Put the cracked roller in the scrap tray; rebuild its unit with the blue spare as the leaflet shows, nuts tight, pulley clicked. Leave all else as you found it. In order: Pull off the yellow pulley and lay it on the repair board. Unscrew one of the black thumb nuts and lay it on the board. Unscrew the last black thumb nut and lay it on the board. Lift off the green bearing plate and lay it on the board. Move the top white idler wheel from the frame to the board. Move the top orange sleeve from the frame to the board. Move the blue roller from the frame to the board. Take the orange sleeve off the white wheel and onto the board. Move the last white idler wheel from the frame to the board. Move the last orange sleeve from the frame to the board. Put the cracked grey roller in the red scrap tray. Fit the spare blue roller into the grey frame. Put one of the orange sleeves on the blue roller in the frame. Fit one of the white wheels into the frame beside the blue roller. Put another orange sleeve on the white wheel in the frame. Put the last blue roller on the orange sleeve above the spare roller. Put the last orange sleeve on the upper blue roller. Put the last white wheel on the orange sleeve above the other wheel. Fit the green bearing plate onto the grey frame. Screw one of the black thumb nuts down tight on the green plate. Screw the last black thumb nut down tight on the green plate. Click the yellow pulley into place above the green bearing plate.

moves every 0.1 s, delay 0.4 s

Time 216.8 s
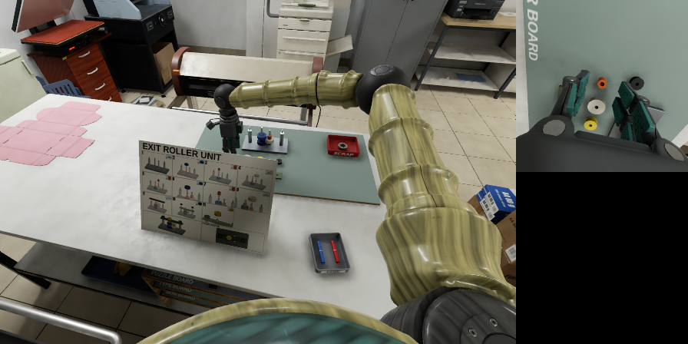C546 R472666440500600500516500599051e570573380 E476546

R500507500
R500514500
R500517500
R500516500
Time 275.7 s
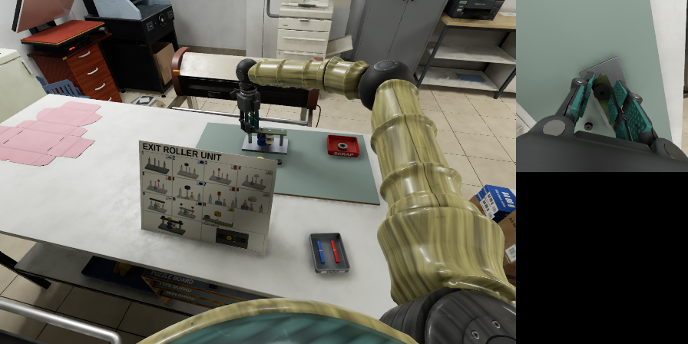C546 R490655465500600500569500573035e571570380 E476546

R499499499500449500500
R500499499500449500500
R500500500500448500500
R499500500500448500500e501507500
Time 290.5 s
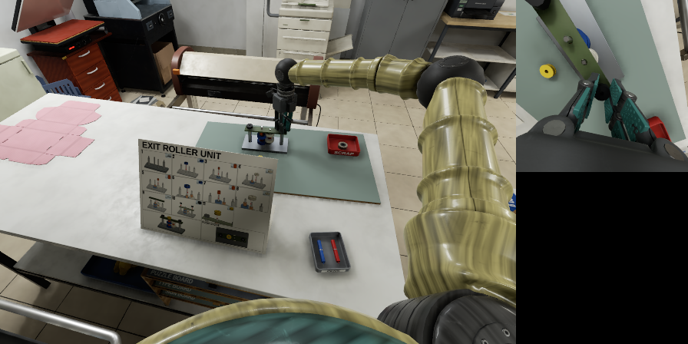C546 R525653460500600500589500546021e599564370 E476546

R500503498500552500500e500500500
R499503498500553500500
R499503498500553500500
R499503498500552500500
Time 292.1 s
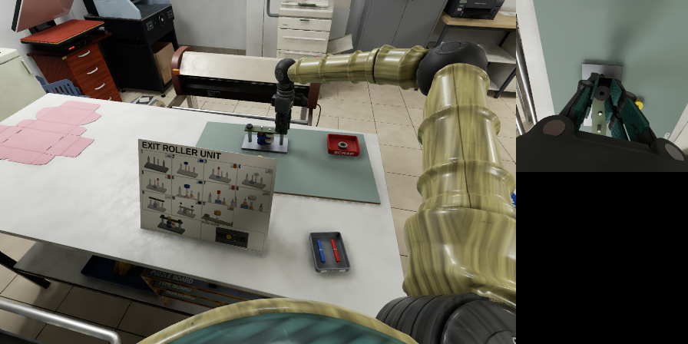C546 R525653460500600500462500408021e596557371 E476546

R500499499500478500500
R500499500500459500500
R500499500500450500500e504509500
R499499499500449500500
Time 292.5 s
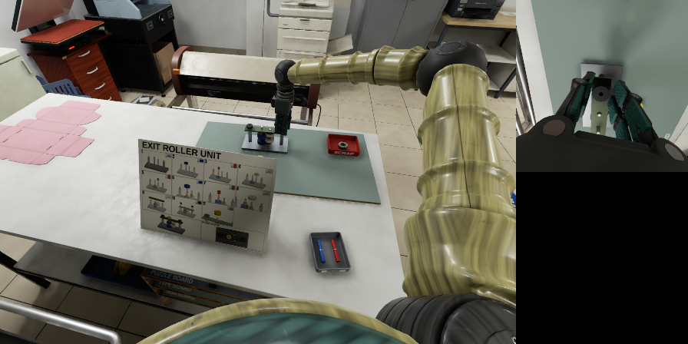C546 R525654459500600500463500407034e596557370 E476546

R499500499500449500500
R499500499500448500500
R499499500500448500500
R499498500500448500500
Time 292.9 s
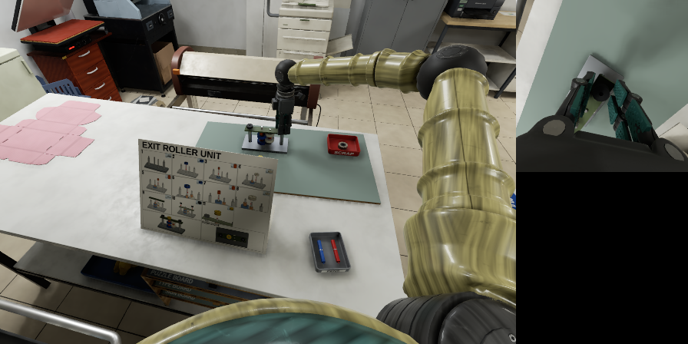C546 R525654459500600500522500403034e597559370 E476546

R500499500500449500500
R500500499500449500500
R500500499500448500500e503508500
R499499499500448500500
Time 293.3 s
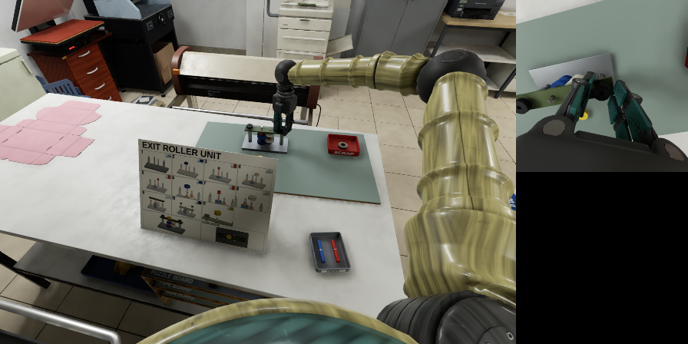C546 R525653459500600500585500447034e598561370 E476546

R500499499500449500500
R499498500500449500500
R499500500500448500500
R499500499500448500500
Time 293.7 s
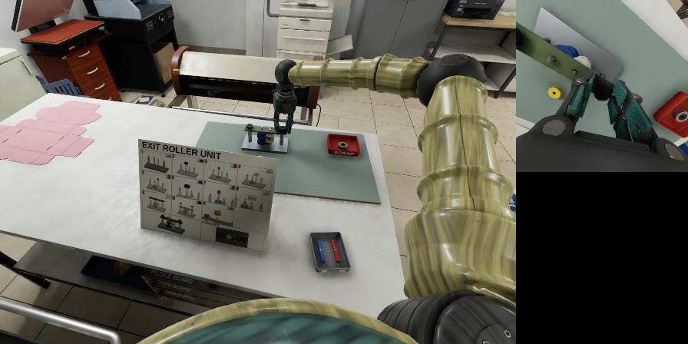C546 R525654459500600500597500523034e599563370 E476546

R499500499500449500500
R499499499500449500500
R499499500500448500500e501505500
R499499500500448500500
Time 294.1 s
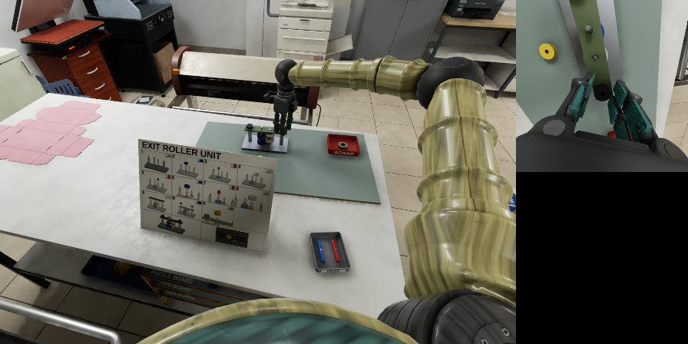C546 R525653459500600500553500585034e600565370 E476546

R500499499500449499500
R500499499500449499500
R499499499500449500500
R499499500500448500500e501505500
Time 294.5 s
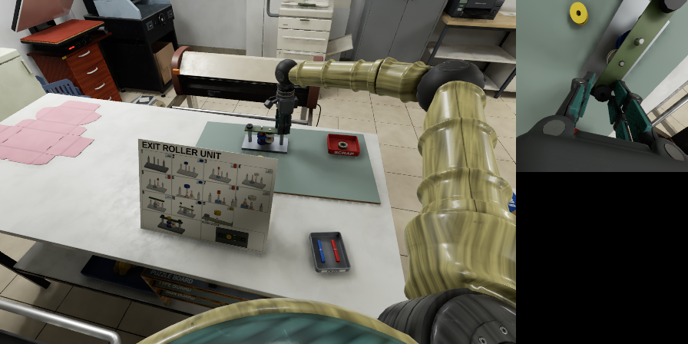C546 R525653459500600500477500597034e600566370 E476546

R500500500500448500500
R500500499500449500500
R499499499500449500500
R499499499500452500500
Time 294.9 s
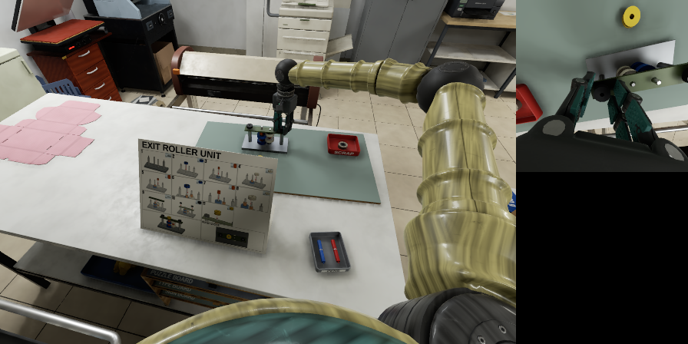C546 R525653459500600500415500553034e600567370 E476546

R499499500500470500500
R500499500
hold
R500499499500500499500
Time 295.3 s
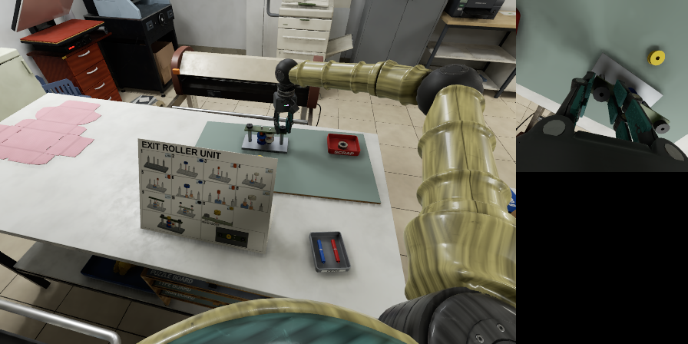C546 R525653459500600500402500478034e601568370 E476546

R499499499
R499499499500500500465
hold
hold
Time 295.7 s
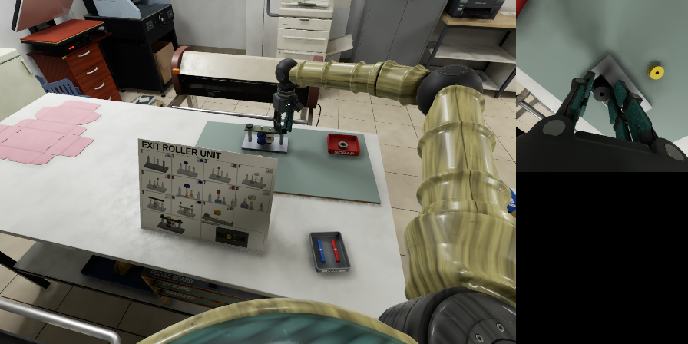C546 R525653459500600500408500462034e601569370 E476546

hold
R499500499500504500500
R499500499500522500500
R499500499500541500500e500500500
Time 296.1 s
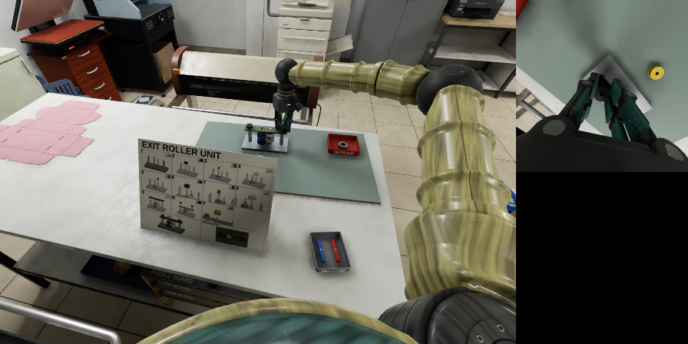C546 R525653459500600500408500462022e601569370 E476546

R499500499500550500500
R499500499500551500500
R500500499500551500500
R500500499500552500500e500499500
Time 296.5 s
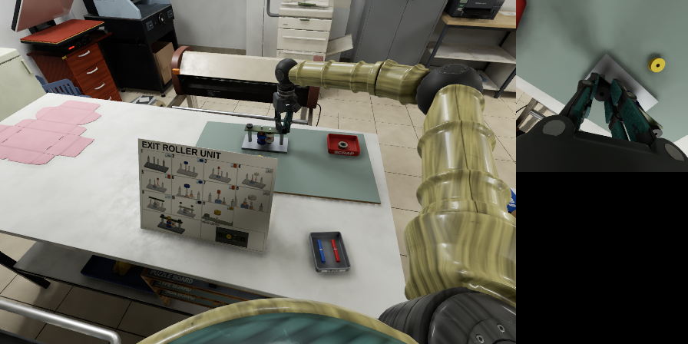C546 R525653459500600500401500484022e601568370 E476546

R500500499500552500500
R500500499500551500500
R500500499500551500500
R500500499500552500500
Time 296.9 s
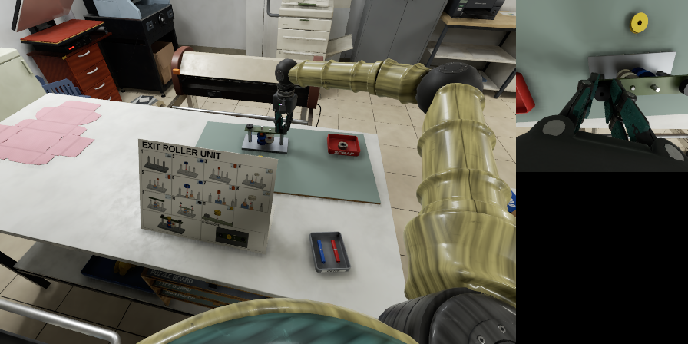C546 R525653459500600500418500558022e600568370 E476546

R500500499500552500500e500499500
R500500499500552500500
R500500498500552500500
R500500498500551499500
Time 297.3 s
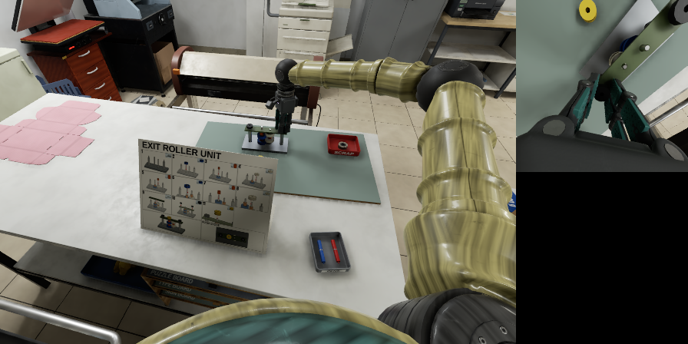C546 R525653459500600500483500599022e600566370 E476546

R500500498500551499500
R500500498500552500500e500499500
R500500498500552500500
R500500498500552500500
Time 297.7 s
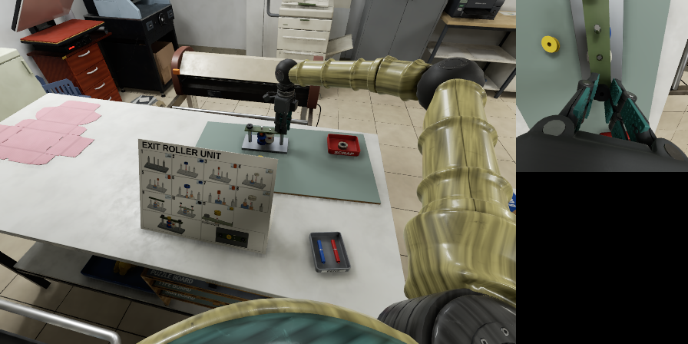C546 R525653459500600500558500582022e600565370 E476546

R500500498500552500500
R500500498499551500500
R500500498499551500500
R499500498500552500500e500499500
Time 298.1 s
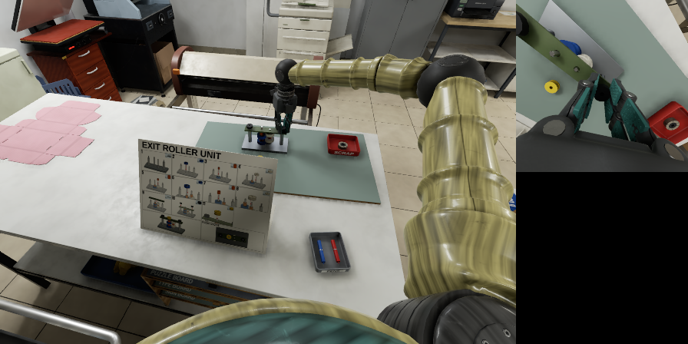C546 R525653460500600501599500517021e599564370 E476546

R499500498500552500500
R499501498500551500500
R499501498500551500500
R499501498500552500500
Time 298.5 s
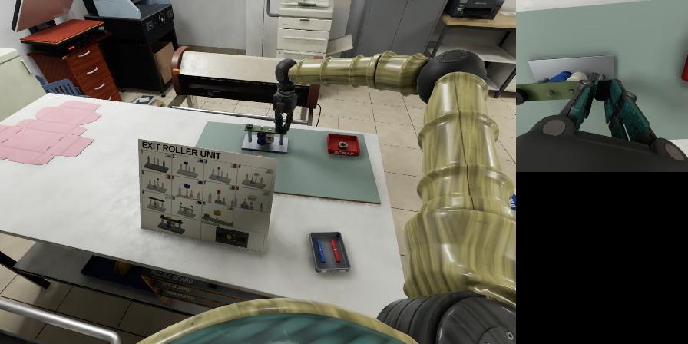C546 R525653460500600500582500442021e598562370 E476546

R499501498500552500500
R499501498500548500500
R499501498500530500500
hold
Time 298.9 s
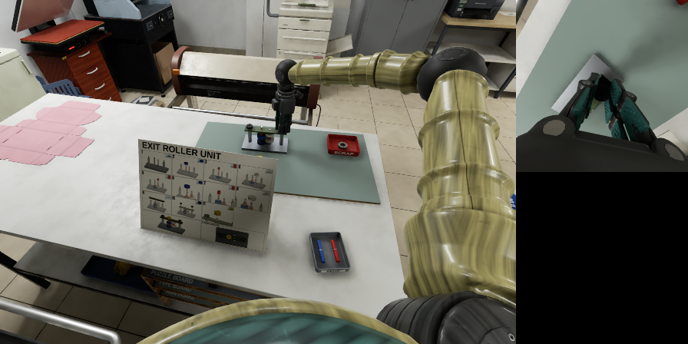C546 R525653460500600500517500401021e598560370 E476546

hold
hold
R499501499500500500513
hold
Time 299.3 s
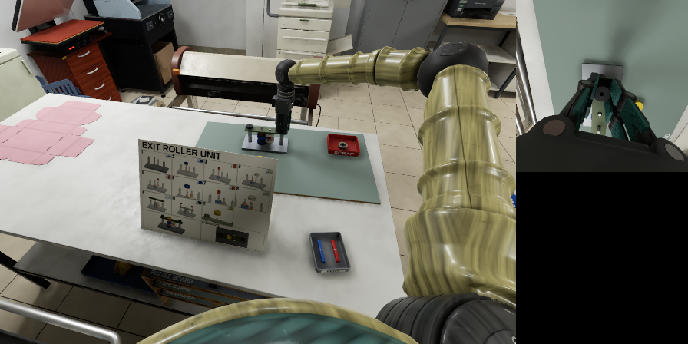C546 R525653459500600501462501408021e597558370 E476546

hold
hold
R500499499500488500500
R499499499500467500500
R499499499500453500500
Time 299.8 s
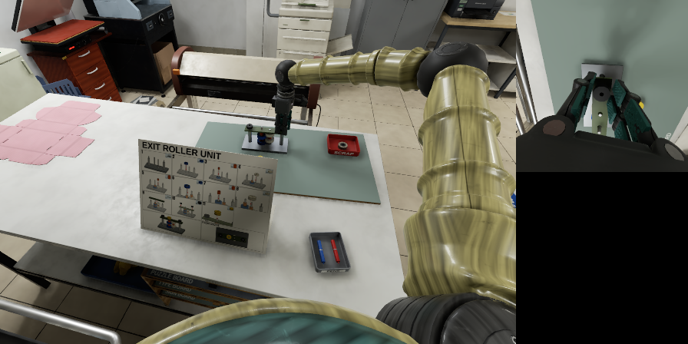C546 R525654459500600500461500408035e596558370 E476546

R499499500500449500500e503508500
R499499500500448500500
R500499499500448500500
R500499499500449500500
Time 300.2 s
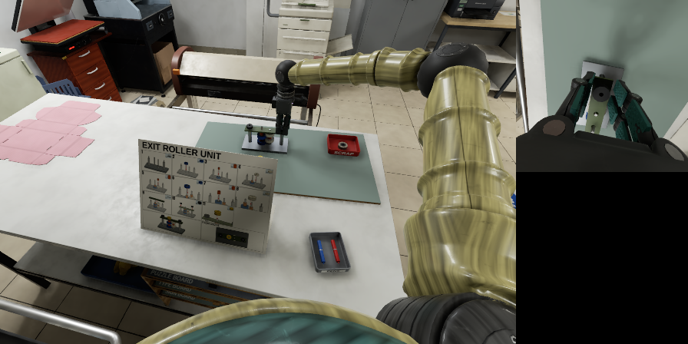C546 R525654459500600500483500401035e597558370 E476546

R499499499500449500500
R499499500500448500500
R500499500500448500500
R500499499500449500500e504508499
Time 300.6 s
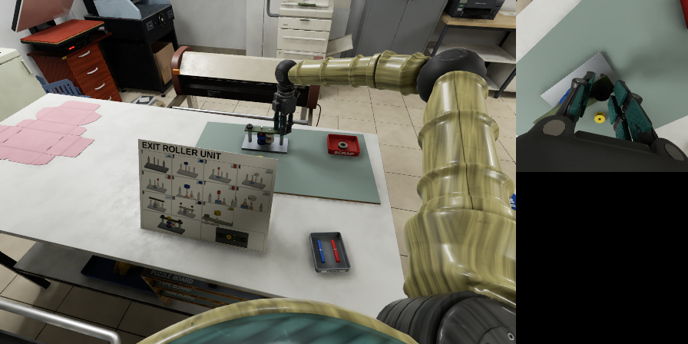C546 R525654459500600500558500418035e598561370 E476546

R499499499500449500500
R500500499500448500500
R499499500500448500500
R499500499500449500500
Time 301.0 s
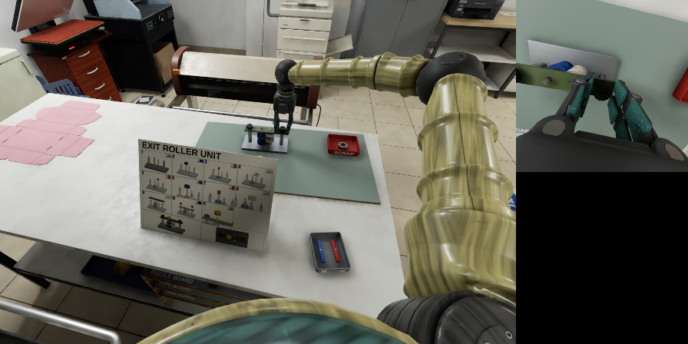C546 R525654459500600500599500483035e598562370 E476546

R499499499500449500500
R499499499500448500500
R499499500500448500500
R499500500500449500500
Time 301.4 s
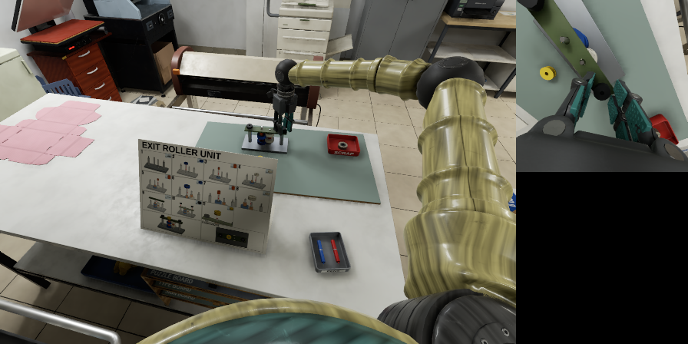C546 R525653459500600500581500558035e599565370 E476546

R500499499500449500500
R500499499500448500500e503506499
R499499500500448500500
R499499500500449500500
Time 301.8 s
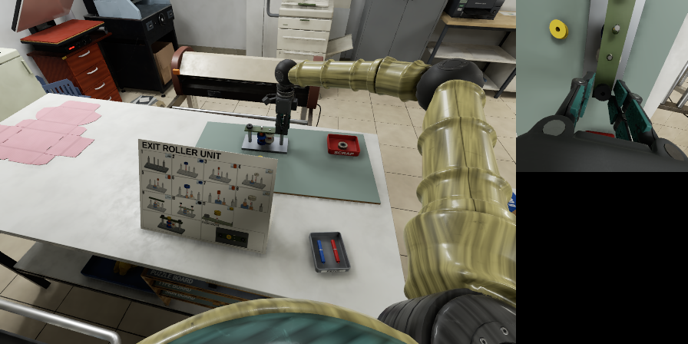C546 R525653459500600500517500599035e599566370 E476546

R499499499500449500500
R500500499500448500500
R500499499500448500500
R499499500500449500500
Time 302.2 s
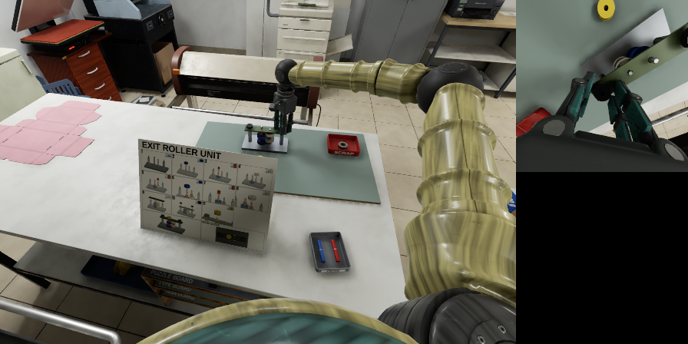C546 R525653459500600500442500581035e600568370 E476546

R499499500500449500500
R499499499500460500500e501504500
R500499499500481500500
hold
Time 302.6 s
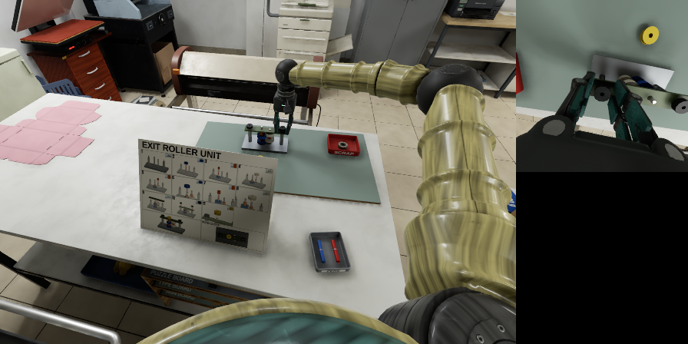C546 R525653459500600500401500516035e601568370 E476546

hold
hold
R499500499500500499465
hold
